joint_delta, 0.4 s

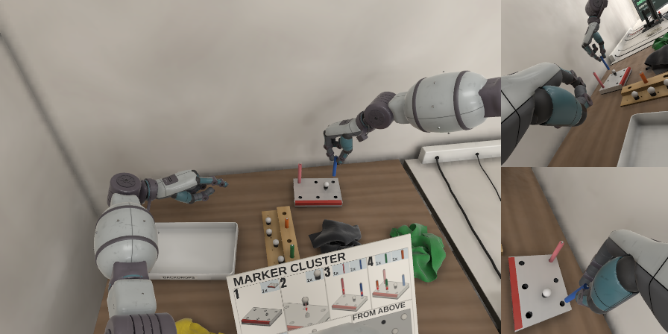R joints 103 38 -117 74 93 -25 5, 861 -208 140, 0 0 -100, 85 53 0, 0, tips 21 44 153, 24 71 155, 9 55 79. L joints 55 26 -16 54 96 -77 -83, 824 250 122, 16 -47 -87, -27 83 -49, 0, tips 44 -96 117, 40 -136 150, 8 -50 80. Torso joints 531. Base. Camera 28 240 931, 73 -14 -66, -24 -97 -6

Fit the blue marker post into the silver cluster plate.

R479488491479504523491501t501512496i502488496m500500500 L499500500500500500500500t500500500i500500500m500500500 B500500500
